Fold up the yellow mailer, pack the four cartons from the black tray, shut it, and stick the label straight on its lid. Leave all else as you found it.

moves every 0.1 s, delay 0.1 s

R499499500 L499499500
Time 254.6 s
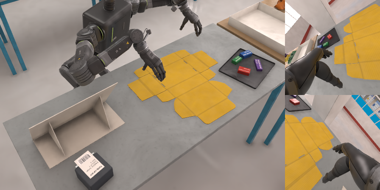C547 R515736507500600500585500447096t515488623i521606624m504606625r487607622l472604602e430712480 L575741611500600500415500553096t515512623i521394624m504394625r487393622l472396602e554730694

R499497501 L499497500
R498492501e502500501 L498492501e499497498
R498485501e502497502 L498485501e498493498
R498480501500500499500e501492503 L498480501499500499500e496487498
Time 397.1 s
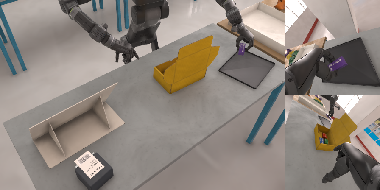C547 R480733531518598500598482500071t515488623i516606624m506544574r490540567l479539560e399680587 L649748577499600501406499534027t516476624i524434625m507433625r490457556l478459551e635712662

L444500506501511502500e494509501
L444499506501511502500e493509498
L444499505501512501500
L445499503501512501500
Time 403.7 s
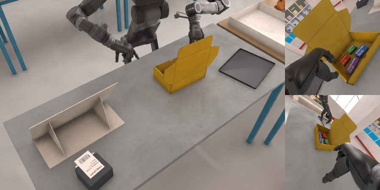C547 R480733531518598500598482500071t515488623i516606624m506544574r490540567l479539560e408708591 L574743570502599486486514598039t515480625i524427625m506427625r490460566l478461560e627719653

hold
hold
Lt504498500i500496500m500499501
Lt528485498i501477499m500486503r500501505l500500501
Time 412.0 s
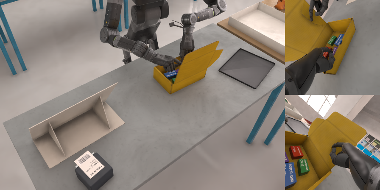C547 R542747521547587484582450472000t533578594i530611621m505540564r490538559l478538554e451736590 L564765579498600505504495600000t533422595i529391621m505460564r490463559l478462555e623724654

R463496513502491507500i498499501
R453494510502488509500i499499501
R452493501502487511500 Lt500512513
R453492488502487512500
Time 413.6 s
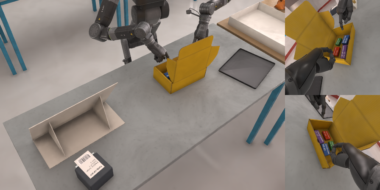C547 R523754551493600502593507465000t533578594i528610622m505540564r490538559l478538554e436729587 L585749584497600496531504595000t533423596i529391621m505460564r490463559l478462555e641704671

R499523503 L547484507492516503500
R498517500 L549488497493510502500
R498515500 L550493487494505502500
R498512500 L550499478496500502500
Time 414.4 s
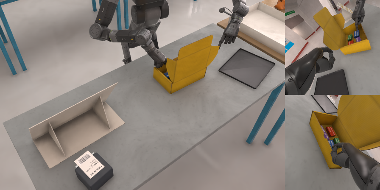C547 R523766553494600502593506463000t532582588i528610622m505540564r490538559l478538554e435732592 L623742573489598482549521585000t533422594i529391621m505460564r490463559l478462555e646694677

Rt501494509 L504501488
Rt501494509
Rt500493510
Rt500492511
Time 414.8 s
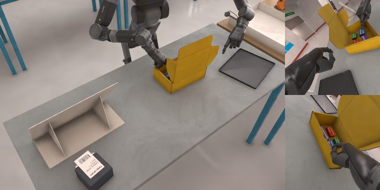C547 R523766553494600502593506463000t533581589i528610622m505540564r490538559l478538554e435732592 L627742566489598482551521584000t533422594i529391621m505460564r490463559l478462555e644697670

Rt500492511
Rt500491512
Rt501491512 L499500497
Rt501490513 L499501497
hold
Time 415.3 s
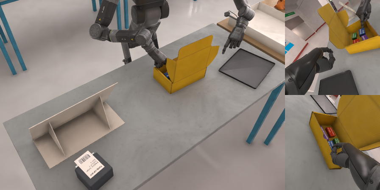C547 R524766553495600502593506463000t532580591i528610622m505540564r490538559l478538554e436732592 L627743565489598482551521584000t533422594i529391621m505460564r490463559l478462555e644697670

Rt501489514
Rt501488514
hold
R497511502t500488514 L494499496
Rt500487514 L482499490501502500500
Rt500487514 L472499491e499500490
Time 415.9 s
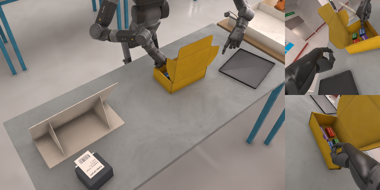C547 R524765552495600502593506463000t533580593i528610622m505540564r490538559l478538554e436732592 L626743565489598482550521584000t533422594i529391621m505460564r490463559l478462555e644697669

Rt501487515 L470500505500499500500e502497506
Rt501486515 L471499518499496500500e505493521
L470500523499494501500
L466501520497493502500
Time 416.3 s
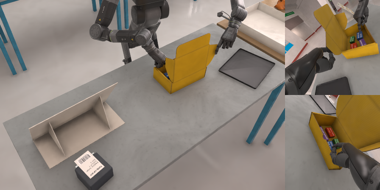C547 R524765552495600502593505463000t533579594i528610622m505540564r490538559l478538554e436732592 L615743566490598482550521584000t533422594i529391621m505460564r490463559l478462555e645696671

L463503512495493503500i500499501
L461504504493493504500
L461505495492492504500i503498500
Rt500488513 L462505487492491503500i504496498
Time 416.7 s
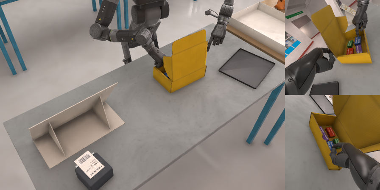C547 R524765553495600502593505463000t533577595i528610622m505540564r490538559l478538554e436732592 L602744573488596474539529587000t533422595i525393623m505460564r490463559l478462555e645697677

L464505480491490503500
L470505474491488503500i505495497
L478505468491486502500i504496498
L486505466491486501500i503496498
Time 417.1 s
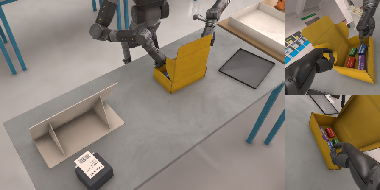C547 R524765553495600502593505463000t533578595i528610622m505540564r490538559l478538554e436732592 L587745566488591461525541588000t533422595i528392622m505460564r490463559l478462555e637713674

L494505470493488500500
L500504475496491500500
Rt499488513 L505503479498494500500i500497499
L506502483
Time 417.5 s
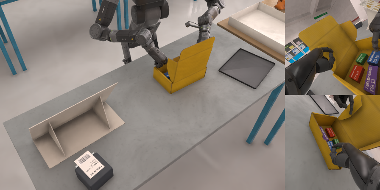C547 R524765553495600502593505463000t533578594i528610622m505540564r490538559l478538554e436732592 L584747554494587451510550586000t533422595i531390621m505460564r490463559l478462555e624727669

L505501490500498500500i499498500
L502500495i498498500
hold
Li497498499
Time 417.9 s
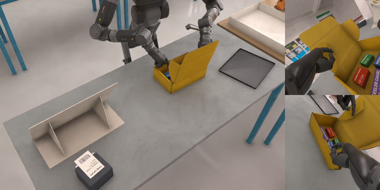C547 R524765553495600502593505463000t533578594i528610622m505540564r490538559l478538554e436732592 L585747550496586450507550586000t533422595i531389621m505460564r490463559l478462555e622728666

L501500500i497499499
L500499515503504499500i497498499
L500497534506508499500i498499500
L506494545509512499500i499500500
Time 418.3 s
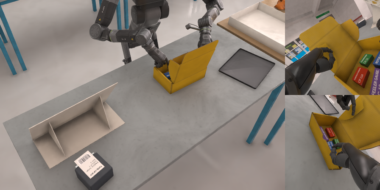C547 R524765553495600502593505463000t533578594i528610622m505540564r490538559l478538554e436732592 L585747551496587450507550586000t533422595i529389621m505460564r490463559l478462555e624727667

L514493547511513499500
L525493541512513498500i500501500
Rt500487513 L533493534512513497500i501501501
L528483525509509498500
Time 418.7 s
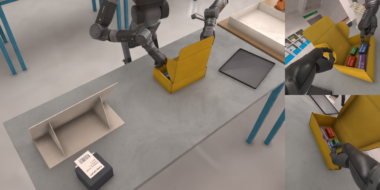C547 R524765553495600502593505463000t532578595i528610622m505540564r490538559l478538554e436732592 L591745571491593464525537589000t533422595i528389621m505460564r490463559l478462555e639710679

L515470518507503499500
L497460510504497500500i500501500
L484455504502493500500
L478453501500491500500
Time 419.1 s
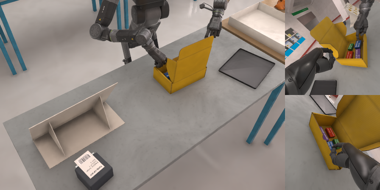C547 R524765553495600502593505463000t533578595i528610622m505540564r490538559l478538554e436732592 L598734580491596474531528591000t533422595i528390622m505460564r490463559l478462555e645695684

L476453499500491500500
Rt500488513 L475460489498490500500e497506462
L472470476495488500500e491515448
L471479464493487500500
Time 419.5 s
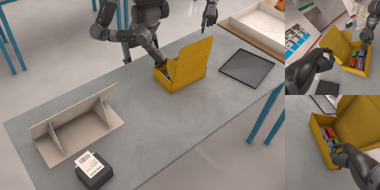C547 R524765553495600502593506463000t533578594i528610622m505540564r490538559l478538554e436732592 L589716580495596471518529594000t533422595i528390621m505460564r490463559l478462555e645696674

L471485459492487500500
L471488456492487500500
L472489456491487500500
L472489456491487500500
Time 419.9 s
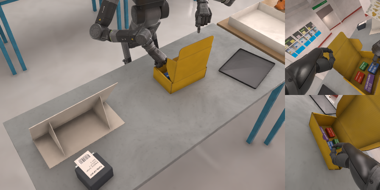C547 R524765553495600502593506463000t533578594i528610622m505540564r490538559l478538554e436732592 L577708564501592461501539592000t533422595i528390621m505460564r490463559l478462555e635704649

L473489457491488500500
L481492470494492499500
L492497487497496499500
hold
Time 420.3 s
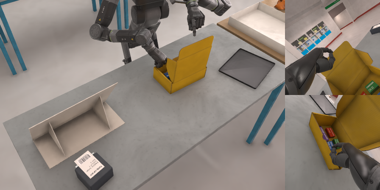C547 R524765553495600503593505463000t533578594i528610622m505540564r490538559l478538554e436732592 L566703548507587452486549586000t533422595i528390621m505460564r490463559l478462555e621708630

Rt499488513 L501501500
hold
Lt501500500i500499499
Rt499488513 Lt508496499i500492496m500502513r500501503
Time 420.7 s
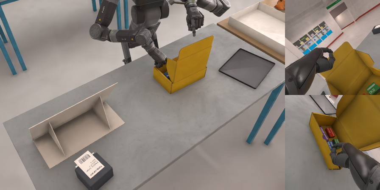C547 R524765553495600502593505463000t533578594i528610622m505540564r490538559l478538554e436732592 L566703548508587451486550585000t533422595i528390621m505460564r490463559l478462555e620709629

Lt517489495i499481490m499488545r500500528l500502512
Lt520482489i499473482m499437560r496465559l495488540
Lt514479481i498479484m499392526r493407544l485444546
Lt507484482m500408495r493401511l481416516
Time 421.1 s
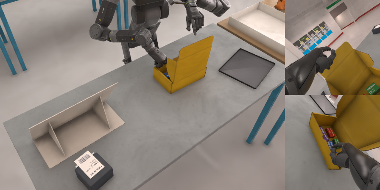C547 R524765553495600503593505463000t533578594i528610622m505540564r490538559l478538554e436732592 L566704548508587451486550585000t550412591i528371611m504445613r490461593l479464572e620709629

Lt499491490i499497496l485434492
Lt498497496i500499498m500488491l496469482
Lt498500501i500497496m500492492r500490491l501491492
L503506496t500500501r500492492l502495495e503499503
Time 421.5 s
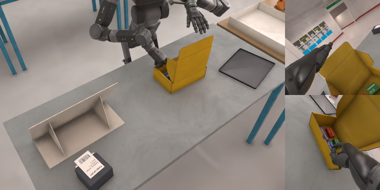C547 R524765553495600502593505463000t533578594i528610622m505540564r490538559l478538554e436732592 L566704548508587451486550585025t556396574i526360601m504353608r483363605l458382590e620709629

L508522488501500500500e504504508
L511533484i500499499l500499499
L509532487t498499500
L504524493
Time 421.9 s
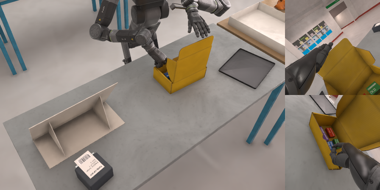C547 R524765553495600502593505463000t533578594i528610622m505540564r490538559l478538554e436732592 L568711544508587452486549586029t556396575i526357597m504347602r483355597l460377585e621710632

L501517498t501500499
L499512502
L497508505501500501500
L495507507t500500501
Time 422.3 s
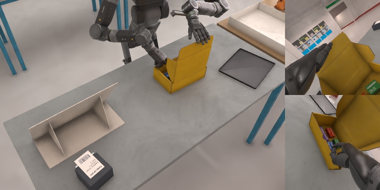C547 R524765553495600502593505463000t533578594i528610622m505540564r490538559l478538554e436732592 L569718543508587451486550585030t556396574i527355594m504347602r483355597l460376584e620714635

L495507507501500500500t499500500i500503504
L494509508t499500500i500504505
L494511509500500500500t497499500r500501501
L492513510500500501500t495498500l500503503
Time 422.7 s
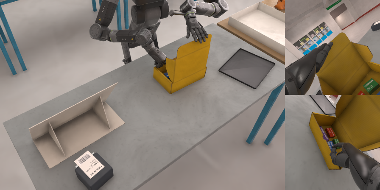C547 R524765553495600502593505463000t533578594i528610622m505540564r490538559l478538554e436732592 L567718546509586449486552585032t557397574i527354593m504346601r483355597l460375582e620716636

L492515511499500501500t498499500i500505506l499504504e498508508
L491518511499500501500t502501500m500501501l499504505
Rt499487514 L490522513500500501500i500506507l500505506
L490525514502500501500i500507508r499501502
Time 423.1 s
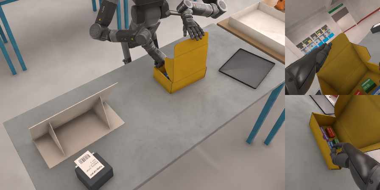C547 R524765553495600502593505463000t532578594i528610622m505540564r490538559l478538554e436732592 L563720551510582444487557581031t554395574i527354593m504346601r483354596l460375581e619719639

L491529513m500501502l500505506
L493533511507499503500i500508509m500502502r500503504l499505506
L494533509510499504500i500508509l499505506
Rt500487513 L495524509512500504500m500501500r500504504l500505506
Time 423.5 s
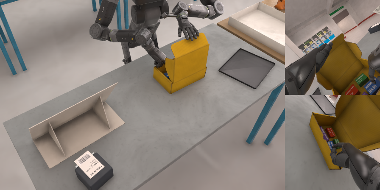C547 R524765553495600502593505463000t532578594i528610622m505540564r490538559l478538554e436732592 L559726557511581442488559580031t556396574i527355595m504346601r482353595l460376583e617724644

L493517510515500503500m500499499r500500499e497499494
L495514507518500503500i500504504
L501513498519500504500r500498498
L508513489518500504500l501502502
